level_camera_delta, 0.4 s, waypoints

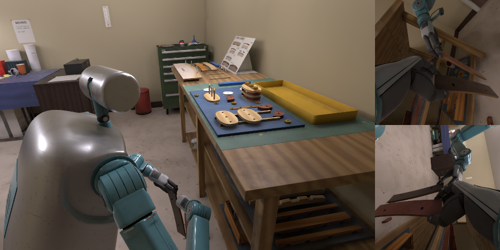R -24 736 746, 27 79 55, -72 -22 66, 39, tips 15 20 124, 22 79 125, 4 70 125. L -115 739 863, 46 87 16, -77 30 57, 37, tips 17 -19 124, 22 -78 125, 4 -64 122. Base. Camera 1266, -2 41 91, 100 5 0

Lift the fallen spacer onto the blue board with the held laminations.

R501513497500501501485t505530491i498472493m500499500 L499513502499502499485t503472492i499526493m500500500 B500500500
